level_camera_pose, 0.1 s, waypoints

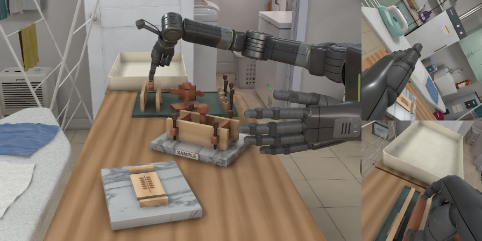R -104 382 1516, -31 95 3, -2 -4 100, 38, tips 15 10 125, 15 84 125, 6 43 68, -10 40 60, -21 40 54. L 170 222 700, -58 -6 81, 81 -14 57, 28, tips 55 -104 74, 26 -141 101, 5 -153 102, -17 -145 97, -40 -123 85. Base. Camera 506, 0 35 94, 100 0 0
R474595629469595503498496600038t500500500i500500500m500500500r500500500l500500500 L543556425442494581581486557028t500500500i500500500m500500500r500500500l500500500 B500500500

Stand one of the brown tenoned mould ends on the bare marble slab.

R474591624469595503500497600024t500515499i501486499m500500499r500500498l500500499 L543556425442494581581486557029i500497496m500501501l500500501
